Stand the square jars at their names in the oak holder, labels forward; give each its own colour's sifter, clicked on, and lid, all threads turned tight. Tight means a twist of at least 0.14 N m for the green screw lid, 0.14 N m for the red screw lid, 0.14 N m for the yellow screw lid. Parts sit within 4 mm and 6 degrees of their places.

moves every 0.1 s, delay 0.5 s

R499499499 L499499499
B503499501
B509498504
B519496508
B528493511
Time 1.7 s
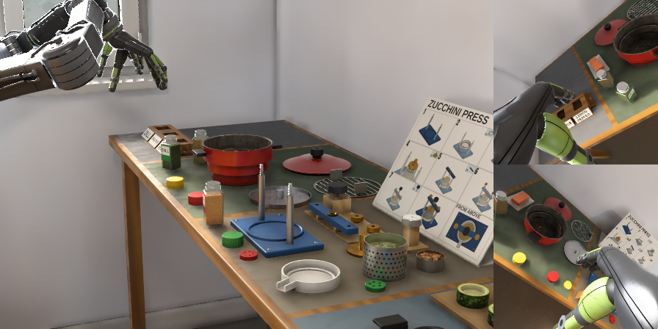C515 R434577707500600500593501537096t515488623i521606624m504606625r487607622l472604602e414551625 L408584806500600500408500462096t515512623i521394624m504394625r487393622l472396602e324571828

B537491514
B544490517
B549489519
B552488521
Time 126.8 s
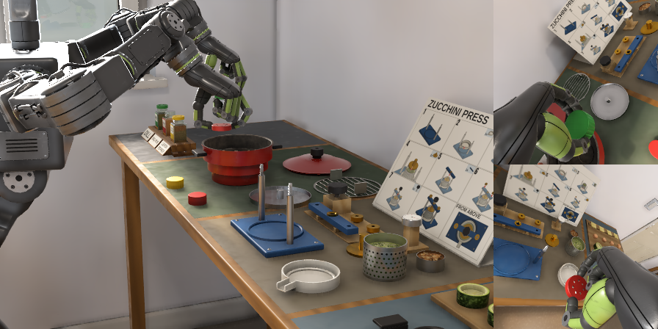C515 R488585617501600500600499494020t516522607i517571608m507544564r490542557l478542552e432557551 L485584735500600499400500505039t514481624i524427626m506428625r490457556l478458551e413552795

L499494511500495500500
hold
L499499499501500500500
hold
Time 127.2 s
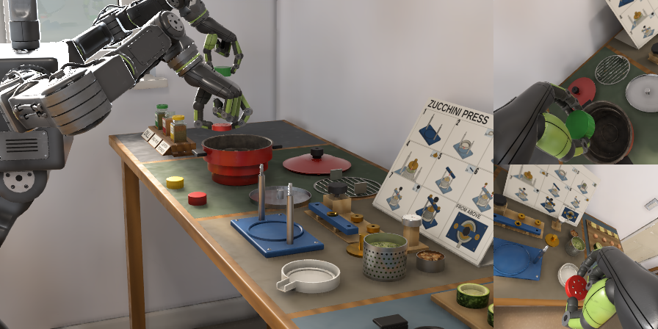C515 R488585617500600500600499494020t516522607i517571608m507544564r490542557l478542552e432557551 L483574758500600499404499471039t514481624i524427626m506428625r490457556l478458551e405550799

hold
B504504506
Lt502483496 B510512517
B517521530
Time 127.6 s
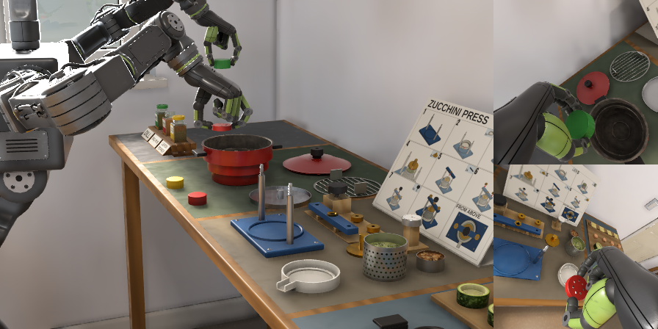C515 R488585617500600500600500494020t516522607i517571608m507544564r490542557l478542552e432557551 L483571765500600499408499461039t514481624i524427626m506428625r490457556l478458551e403550799

B523530541
B529537551
L501501505499500500500 B534544559
B537549565
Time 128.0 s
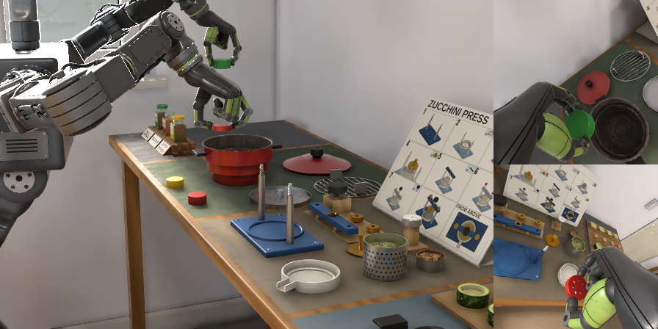C515 R488585618501600500600499495020t516522607i517571608m507544564r490542557l478542552e433557552 L483571765500600500408500461039t514481624i524427626m506428625r490457556l478458551e403550800

B539552570
B540554573
Rt501503499 B540554574
B539553572
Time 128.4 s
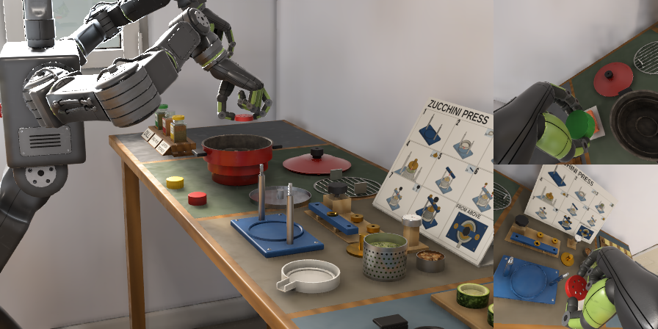C515 R501585644501600500600499506020t516522607i517571608m507544564r490542557l478542552e454556573 L479571790500600500413500451039t515481624i524427626m506428625r490457556l478458551e395550815

B537550569
B534546563
B531540555
B526533546
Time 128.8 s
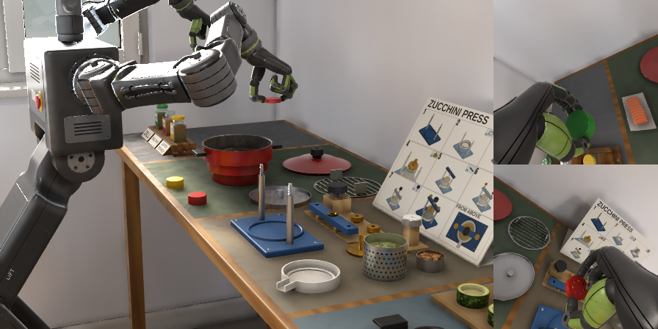C515 R516585696500600500596500526020t516522607i517571608m507544564r490542557l478542552e484557616 L465571834500600500425499434039t515481624i524427626m506428625r490457556l478458551e378550841

B520526536
B513517524
B507508511
hold
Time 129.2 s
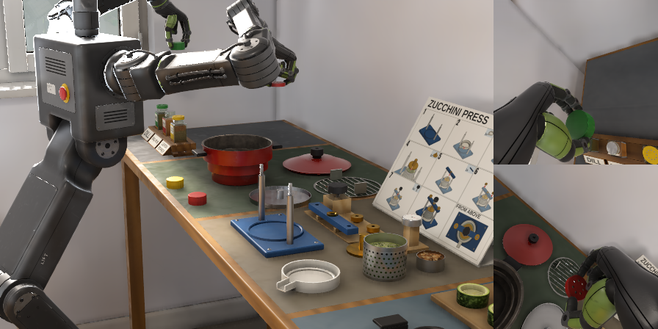C515 R520585749500600500589500546020t517522607i517571608m507544564r490542557l478542552e505557663 L441571874500600499440499420039t515481624i524427626m506428625r490457556l478458551e354550862

hold
hold
hold
hold
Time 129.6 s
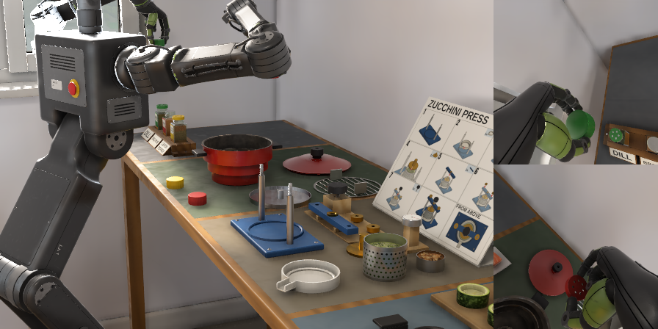C515 R517585778501600500583500555020t517522607i517571608m507544564r490542557l478542552e512557691 L425571894500600499449499414039t515481624i524427626m506428625r490457556l478458551e340550872

hold
hold
hold
R494501504500499500500
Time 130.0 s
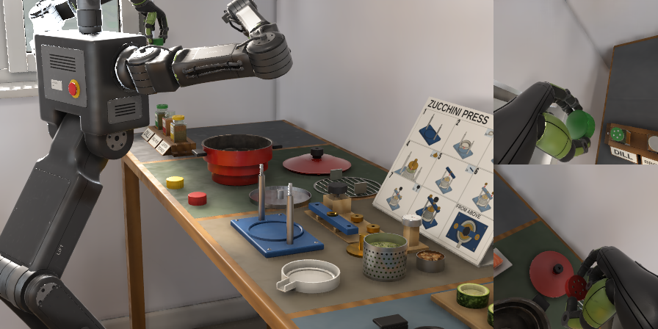C515 R517585778500600500583499556020t517522607i517571608m507544564r490542557l478542552e513557692 L425571892500600500450500414039t515481624i524427626m506428625r490457556l478458551e340550872

R486503514500497500500
R475506527500495500500
R466508538500493500500
R460510544500492500500
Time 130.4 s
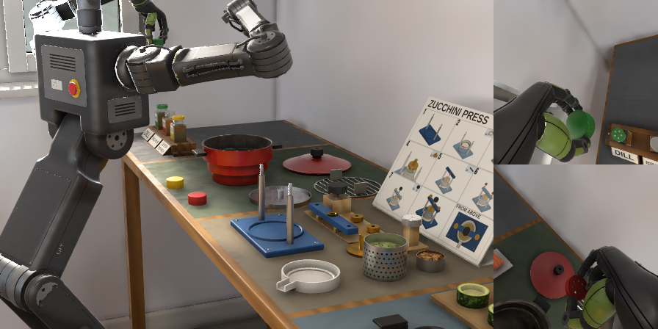C515 R517585779501600500583500556020t517522607i517571608m507544564r490542557l478542552e513557693 L424571894500600499450499414039t515481624i524427626m506428625r490457556l478458551e340550872

R458511545500492500500e506488555
R457512545500491500500 L499499499
R458512545501491500500
R458514544501492501500
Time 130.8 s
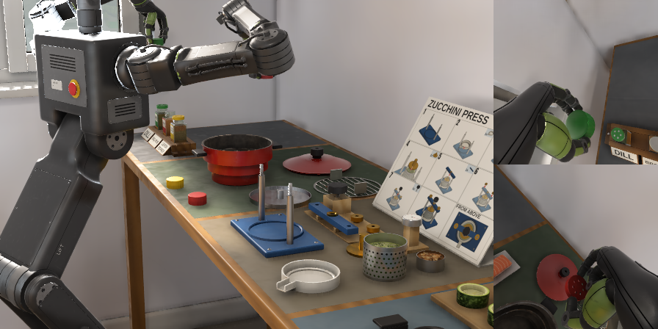C515 R512587785500600500581500559020t517522607i517571608m507544564r490542557l478542552e515555699 L425571893500600500450500414039t515481624i524427626m506428625r490457556l478458551e340550872

R459515544501492501500
R460516544501491500500
R460517544500491500500
R459518543500492500500
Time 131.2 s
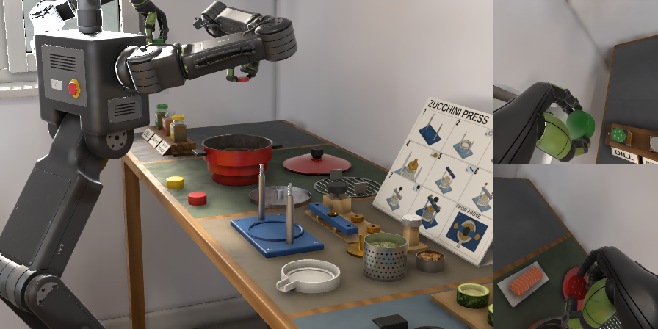C515 R495592804501600499573500568020t517522607i517571608m507544564r490542557l478542552e517550723 L425571894500600500450499414039t515481624i524427626m506428625r490457556l478458551e340550872

R460519543501492500500
R461520542501492501500
R461521542501492501500
R462522542501492500500
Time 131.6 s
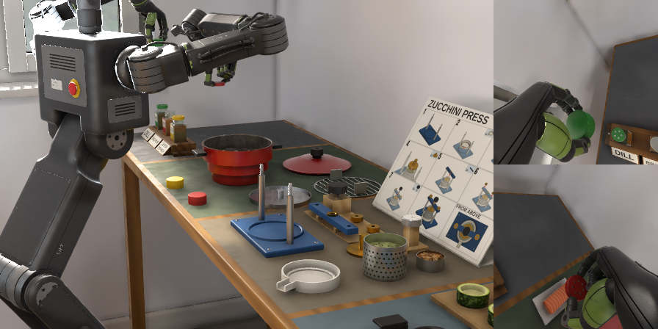C515 R477598824500600500564500577020t517522607i517571608m507544564r490542557l478542552e513551748 L424571894500600500450500414039t515481624i524427626m506428625r490457556l478458551e340550872

R462522542501492500500e466522537
R463521540501492500500e465527533
R466520537501493500500e465524528
R476515528501494500500
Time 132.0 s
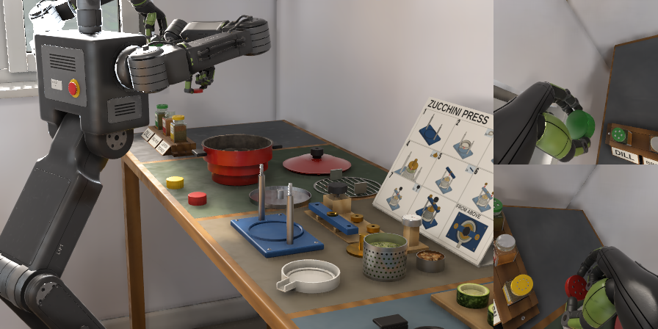C515 R459607843500600499554501584020t517522607i517571608m507544564r490542557l478542552e502555770 L424571894500600500450500414039t515481624i524427626m506428625r490457556l478458551e340550872

R485509517
R495504507
R499500501501499500500
Rt499503499i501495498
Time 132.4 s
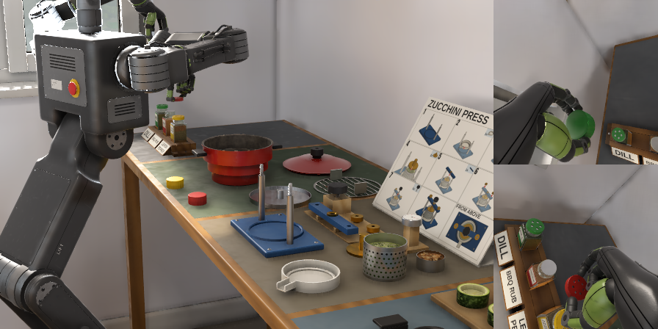C515 R443617862500600499544501590020t517522607i517571608m507544564r490542557l478542552e487564786 L424571894500600500450500414039t515481624i524427626m506428625r490457556l478458551e340550872

R501499498501500500500
hold
hold
hold
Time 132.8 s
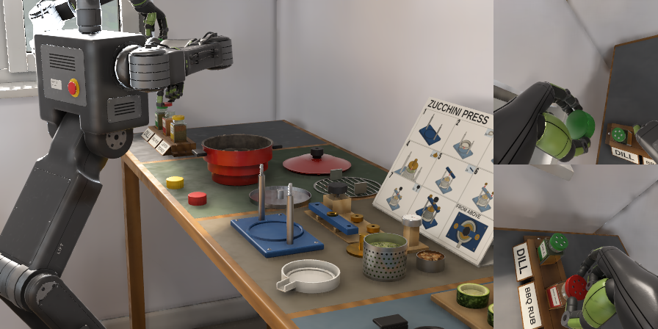C515 R435622871500600499539501592020t517522607i517571608m507544564r490542557l478542552e478568792 L424571894500600500450500414039t515481624i524427626m506428625r490457556l478458551e340549872

hold
hold
R500497499
hold
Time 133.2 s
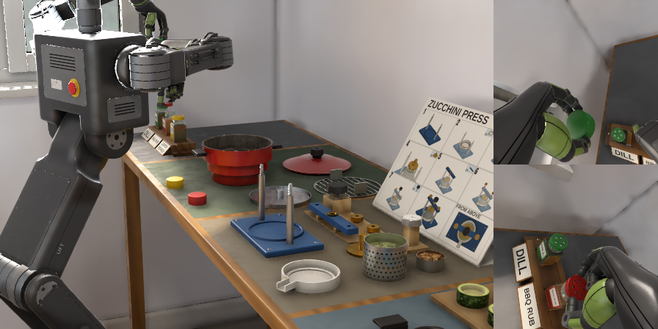C515 R435622871500600500538500592020t516522607i517570607m507544564r490542557l478542552e478568791 L424571894500600500450500414039t515481624i524427626m506428625r490457556l478458551e340549872

R500498498
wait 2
R503500499
R506501499
R507503500e503507499
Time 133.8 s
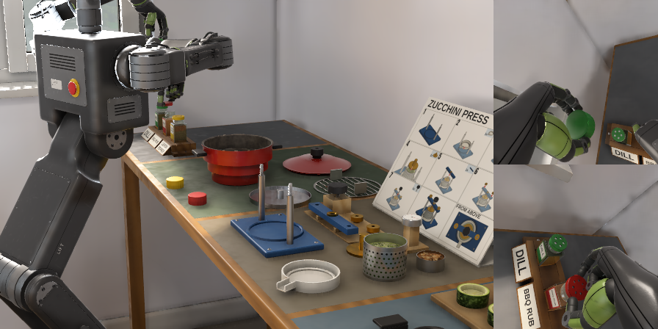C515 R435622871500600500538500592020t516522607i517570607m507544564r490542557l478542552e478568791 L424571894500600500450500414039t515481624i524427626m506428625r490457556l478458551e340549872

R505506499e501511500
R503509499e499515500
R501509499e499515500
R500507499500500500500e498508501
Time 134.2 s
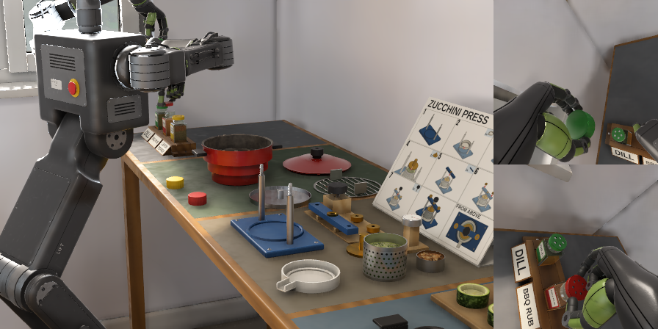C515 R436622871500600500538500592020t516522607i517570607m507544564r490542557l478542552e479568791 L424571894500600500450500414039t515481624i524427626m506428625r490457556l478458551e340549872

R500509497e498508501
R499502499 Lt501483497m500509497
R500502499
R500502498
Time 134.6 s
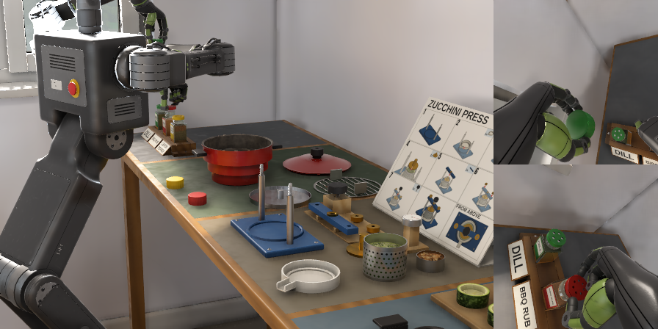C515 R438625871500600500538500592020t516522607i517570607m507544564r490542557l478542552e480572791 L424571894500600500450500414039t515481624i524427626m506428625r490457556l478458551e340550872

hold
hold
hold
R500499499t500502500i500498500
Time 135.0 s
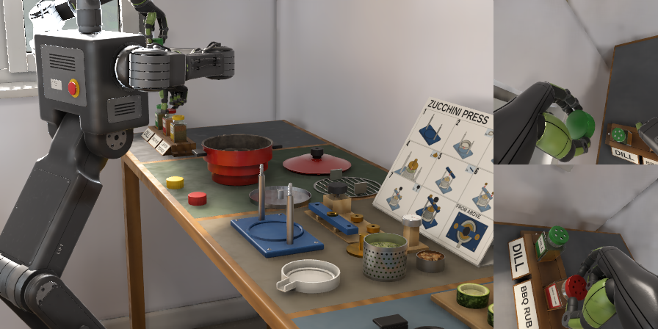C515 R438628871500600500538500592020t516522607i517570607m507544564r490542557l478542552e480575791 L424571894500600500450500414039t515481624i524427626m506428625r490457556l478458551e340549872

R500498499t500500501i500499500
Rt500498500i500502500
Rt498496500i500504500
Rt499494500i499507500m500500502r500500502l500500501
R500497498t499494500i499506500m500499506r500500503l501498503
R500491499t501497500m500500506r500500504l500499503
R502486503t501500500i500501500m500500506r500500504l501497504
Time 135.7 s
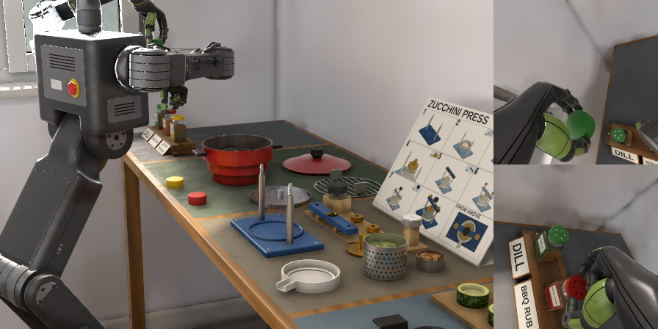C515 R438628871500600500538500592021t516522607i517571608m507544564r490542557l478542552e480575791 L424571894500600500450500414039t515482624i524428625m506428625r490457556l478458551e340550872

R505490511m499500505r500500502
R507496517r500500502l501499503
R505500513r500500502
hold
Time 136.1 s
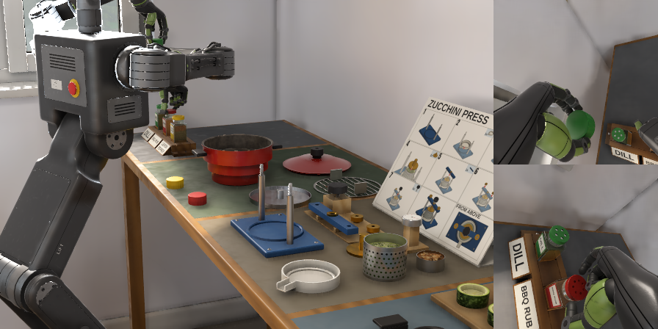C515 R438628871500600500538500592030t515515607i516578608m507543568r490542560l478541554e480575791 L424571894500600499450499414039t515482624i524428625m506428625r490457556l478458551e340550872

R500502499r500499501l500500501
R501502498r500499501l500500501
R501502498
Rr500499501
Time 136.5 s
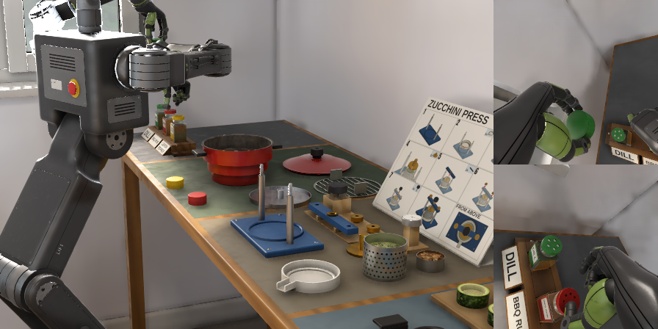C515 R440625877500600499538500592030t516516607i516578608m506543574r490542563l479539558e477573792 L424571894500600500450500414039t515482624i524428625m506428625r490457556l478458551e340549872

hold
Rr500499501
hold
hold
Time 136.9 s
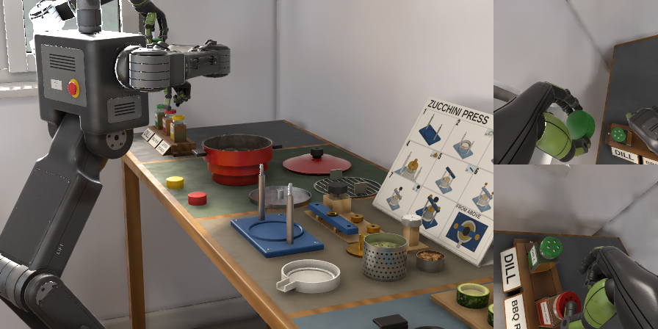C515 R440626877500600500538500592029t516516607i516578608m506543574r490541565l478539559e477574792 L424571894500600500450500414039t515482624i524428625m506428625r490457556l478458551e340549872

R500503498t500499500
R500506498
R500510498t500499500
R500513498
R501516497
R501518498t501497501
hold
R502516499t502495502
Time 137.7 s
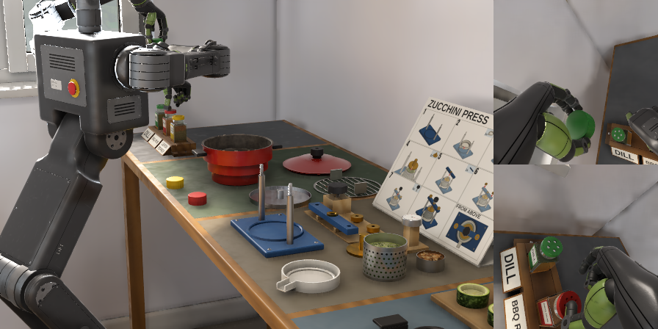C515 R440626877500600500538500592029t515517606i516578608m506543574r490540566l479539559e476574792 L424571893500600500450500414039t515482624i524428625m506428625r490457556l478458551e340549872

R503510499
R503503499t503494502
R502498499t502494502
R500495498
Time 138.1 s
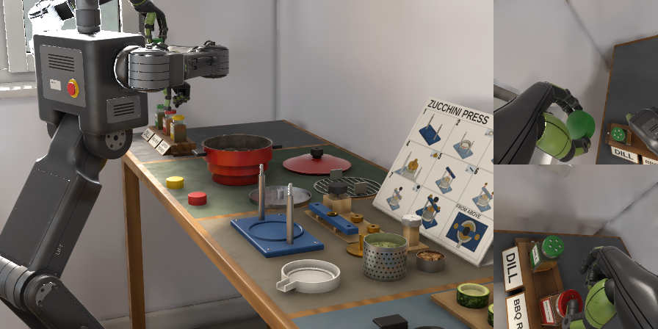C515 R439627877500600500538500593027t514519606i516578608m506543574r490540566l479539559e476574793 L424571893500600500450500414039t515482624i524428625m506428625r490457556l478458551e340550873

R499498497
R499501497t500500499
R500502497t499503499
Rt499503499
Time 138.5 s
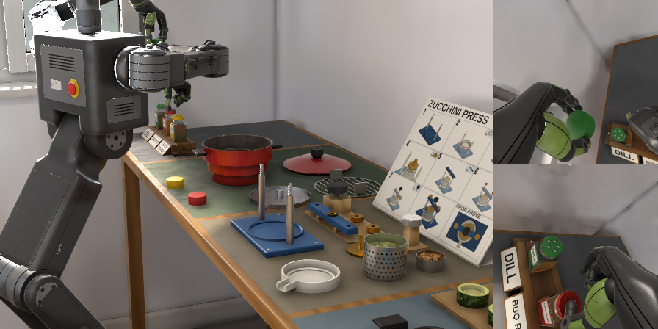C515 R440626878500600499538501592030t516516607i516578608m506543574r490540566l479539559e476574793 L424571894500600499450499414039t515482624i524428625m506428625r490457556l478458551e340550872

hold
Rt499502499
hold
hold
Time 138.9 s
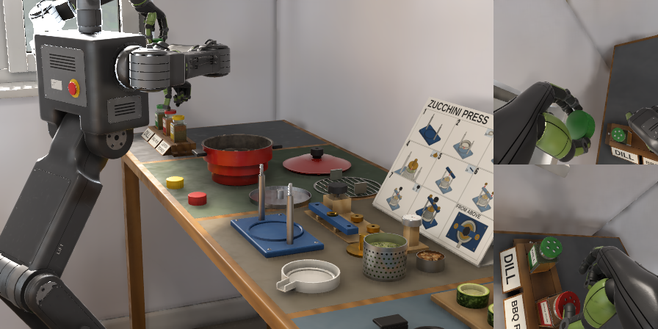C515 R440626877500600500538500592032t517513608i516578608m506543574r490540566l479539559e476573792 L424571894500600500450500414039t515482624i524428625m506428625r490457556l478458551e340549872

hold
R501497499
R500494497
R496494487t500499500
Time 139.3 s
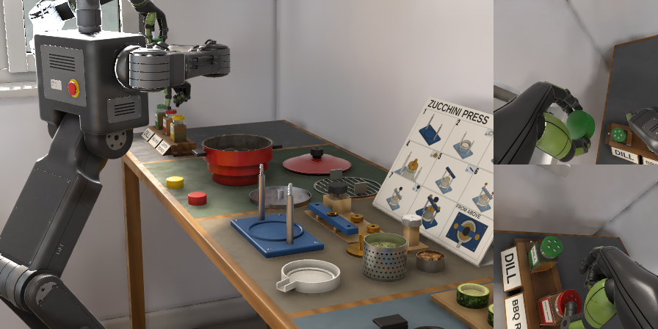C515 R440626877500600500538500592029t516516607i516578608m506543574r490540566l479539559e476573792 L424571894500600500450500414039t515482624i524428625m506428625r490457556l478458551e340550872

R492498477
R494504481
R498509492
R499509498
R499505500
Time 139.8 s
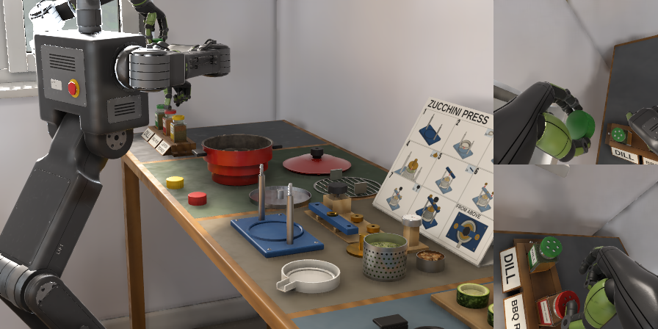C515 R440625877500600500538500592029t516517606i516578608m506543574r490540566l479539559e477573792 L424571894500600499450499414039t515482624i524428625m506428625r490457556l478458551e340550872

R500502499
hold
hold
hold
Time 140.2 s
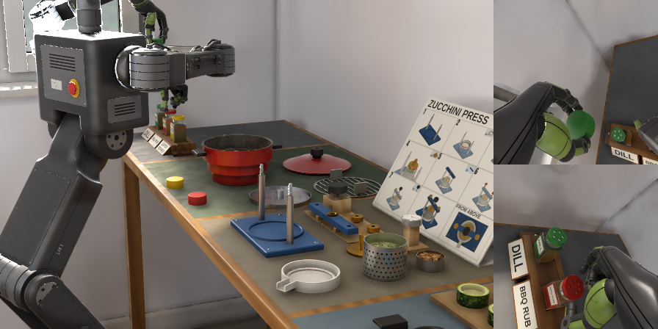C515 R438627871500600500538500592029t516516607i516578608m506543574r490540566l479539559e480573791 L424571893500600500450500414039t515482624i524428625m506428625r490457556l478458551e340549872

Rt501505500i500494500
R500500499t502512500i501488500
Ri501488500
Rt501504500i500500499
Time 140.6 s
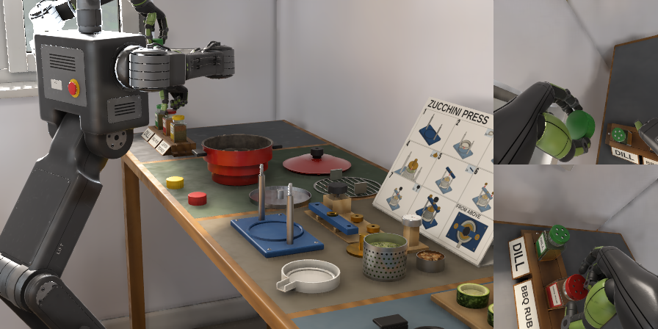C515 R438629871500600500538500592029t516516607i516578608m506543574r490540566l479539559e480574791 L424571894500600499450499414039t515482624i524428625m506428625r490457556l478458551e340550872

Rt499499498i500499498m500500499r500500499l500500499
R500499498t500501498i501497497m501500497r500500497l501500497
R500495499t500502498i501494498e499503500
R500490498t501504499i501494499m500500497r500500497
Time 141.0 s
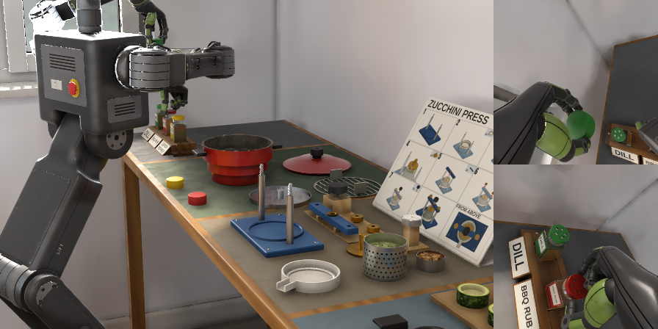C515 R438629871500600500538500592022t516521607i517573608m506543574r490540566l479539559e480574791 L424571894500600500450500414039t515482624i524428625m506428625r490457556l478458551e340549872

Rt501506499i501494499m500500497r500500497l501501497
R500495498t500506499m500500497
Rt500507498i501494498m500500497r500500497
Rt500507498m500500497r500501497l500500498
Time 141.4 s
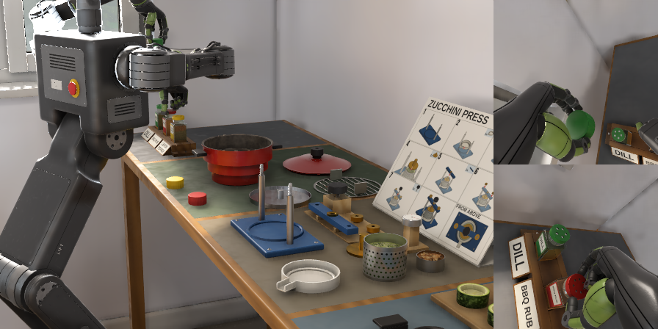C515 R438629871500600500538500592021t516522606i517572607m506543573r490540565l478539558e480574791 L424571894500600500450500414039t515482624i524428625m506428625r490457556l478458551e340550872

hold
Ri501493498m500500497r500501497l500500498
R500502499
R500505499
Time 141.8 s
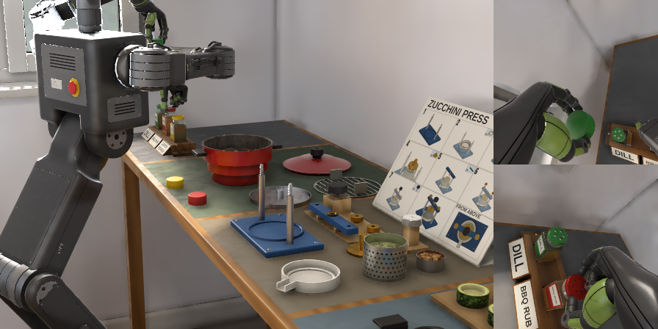C515 R438627871500600500538500592020t517522606i517570607m506543569r490540561l479540555e480574790 L424571894500600500450500414039t515482624i524428625m506428625r490457556l478458551e340549872

R500504498m500501498r500501499l500501499
R499501498
hold
Rm500501499r499501499l500501499
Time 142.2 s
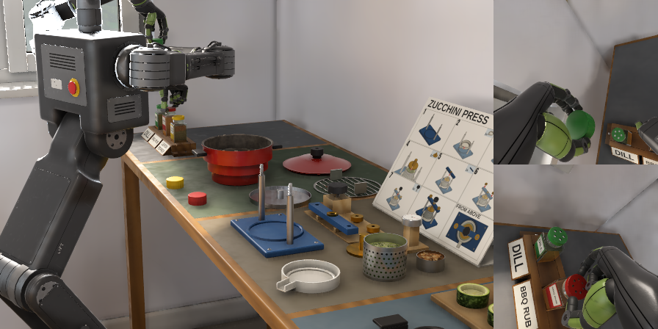C515 R438627871500600500538500592019t517523606i517571607m506544566r490541558l479540553e480574790 L424571894500600500450500414039t515482624i524428625m506428625r490457556l478458551e340549872

hold
hold
Rt500503499i500496499
R500497499t500499500i500499500m500499500r501500500l500499501
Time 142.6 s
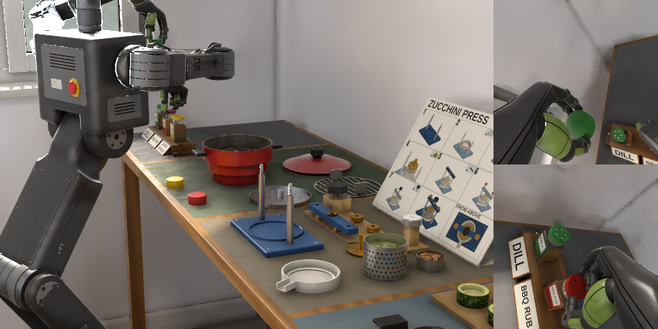C515 R438629871500600500538500592020t517523606i517570608m506544563r490542557l479541551e480575790 L424571894500600500450500414039t515482624i524428625m506428625r490457556l478458551e340549872

Rt500498500i500502500
Rt499496500i500504500
R500498498t498494500i499507499m500499503r500499502l501500501
R500497498t498494500m500499506r499499504l501499504
Rt500496500l501499503
Rt501499500i500501500m500500506r500499506l500499506
Rm500500506
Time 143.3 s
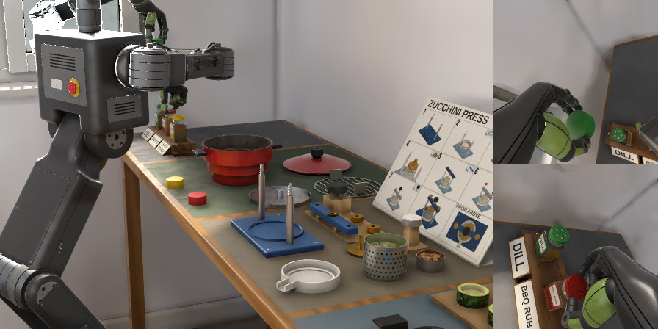C515 R438629871500600500538500592022t517521607i517571608m506545562r490542556l478541551e479575791 L424571894500600500450500414039t515482624i524428625m506428625r490457556l478458551e340549872

Rm500500505r500499505
Rr500500502l500500502
Rm500500502r500500502l501500501
R500497498 L500499498500499500500
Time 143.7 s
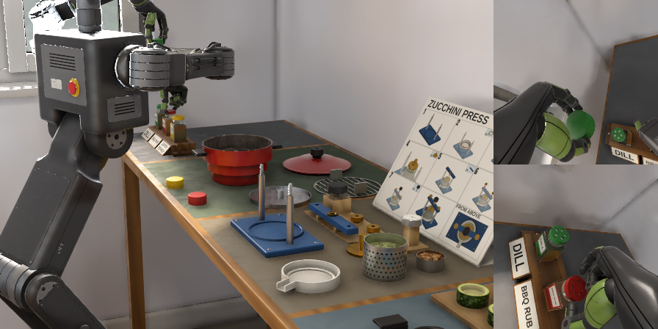C515 R438628871500600500538500592030t515516607i516578607m506543567r490541559l479540554e480575791 L424571894500600500450500414039t515482624i524428625m506428625r490457556l478458551e340549872

R501491498 L500503498500494500500
R503483497 L501510498500487500500
R510476490 L503520499500475500500
R520472482 L504529499500464500500
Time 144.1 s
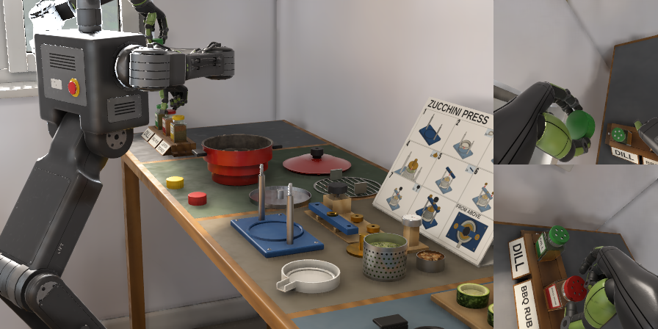C515 R438628871500600500538500592030t516516607i516578607m506543573r490540565l478539559e480575791 L424571894500600500450500414039t515482624i524428625m506428625r490457556l478458551e340549872

R533472473 L505534498501458500500
R541475466 L505536498500455500500e536492502
R545476462 L505536498500455500500e538481497
R546477460 L504535499501455500500e540479494
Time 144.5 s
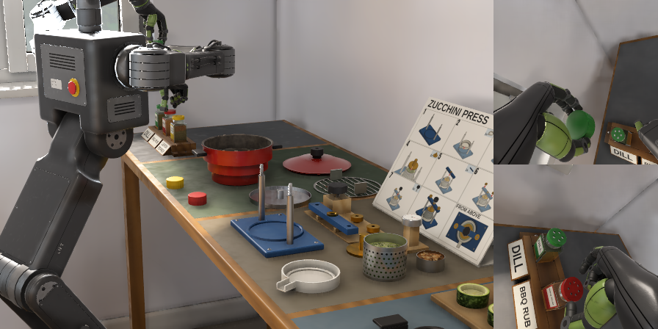C515 R438625871500600500538500592030t516516607i516578607m506543574r490540566l479539559e480573790 L424573894500600499458499409039t515482624i524428625m506428625r490457556l478458551e341549873

R546478460 L503536499501455500500e544483493
R546481461 L503536500500455500500e544491493
R547482461 L503535500500456500500e542502495
R548484460 L503533499500459500500e535515498
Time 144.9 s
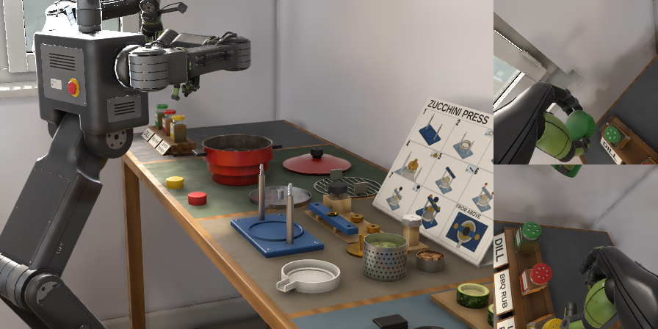C515 R451614861500600500538500592030t516516607i516578607m506543575r490540566l479539559e493567781 L426588894500600499515499401039t515482624i524428625m506428625r490457556l478458551e354548875

R548485460 L503525499500469500500e524518500
R548487460 L501515499500481499500e515514501
R548487460 L500506499501491499500
R547490459
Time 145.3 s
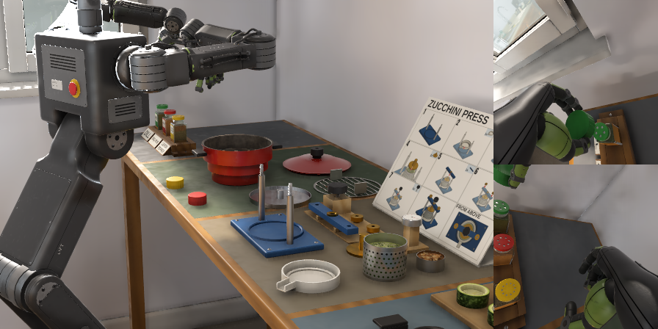C515 R470605845500600500538500592030t516516607i516578607m506543575r490540566l479539559e509563761 L428604894500600500573500432039t515482624i524428625m506428625r490457556l478458551e372541872

R546491460 L500499498500500500500
R543493464
R533495473
R520497483 L499499500
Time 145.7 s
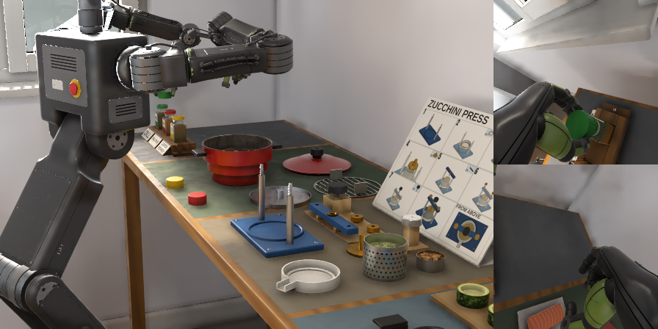C515 R491599828500600500538500592030t516516607i516578607m506543575r490540566l479539559e518562738 L429615894500600500596500472039t515482624i524428625m506428625r490457556l478458551e382547872

R508498492
hold
R499498500 L498499500
hold
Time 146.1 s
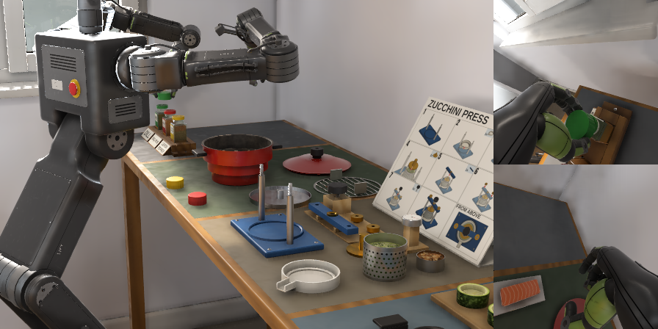C515 R511595811500600500538500592030t516516607i516578607m506543575r490540566l479539559e519564716 L429616894500600500597500474039t515482624i524428625m506428625r490457556l478458551e383547872

hold
hold
R498499500
R497499501 L499499499
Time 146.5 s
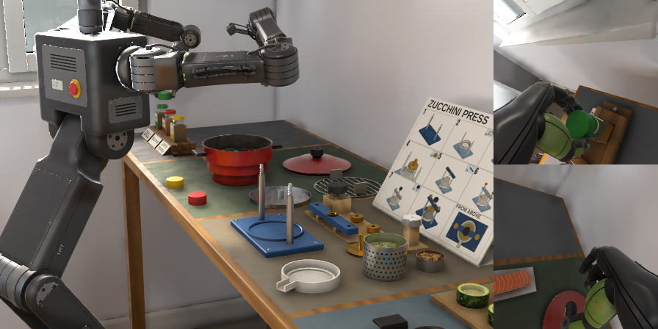C515 R517595807499600500538500593030t516516607i516578607m506543575r490540566l479539559e519565711 L429616894500600500597500474039t515482624i524428625m506428625r490457556l478458551e383547872

hold
hold
hold
L496500500
L494502501
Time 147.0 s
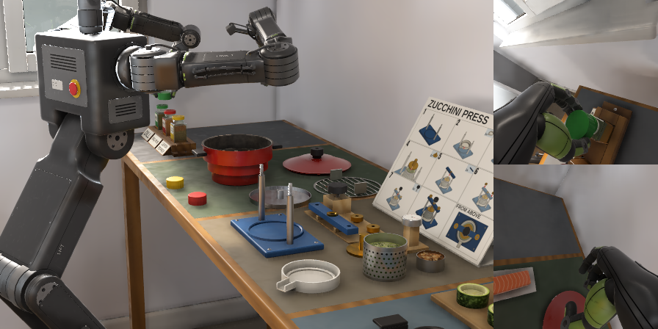C515 R517595807499600500538500592030t516516607i516578607m506543575r490540566l479539559e519565711 L429616894500600500597500474039t515482624i524428625m506428625r490457556l478458551e383547872

L494506502
L495510501
L497511500
L499510500
L499508500
